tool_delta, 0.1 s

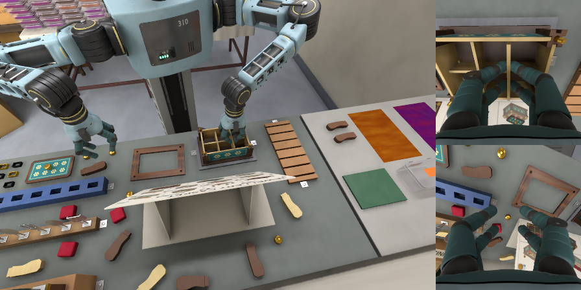R -353 510 347, 0 100 0, 88 0 48, 33, tips 19 -25 131, 19 25 131, -19 25 131, -19 -25 131. L 48 621 466, -1 100 -1, 98 1 17, 0, tips 19 7 129, 19 -7 130, -19 -6 130, -19 8 130. Base. Camera 691, 0 82 57, 100 1 0

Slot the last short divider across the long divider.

R500500500500500500499t500500500i500501500m500499499r500500500 L500500506500500500500t500476485i500537469m500538468r500463470 B500500500
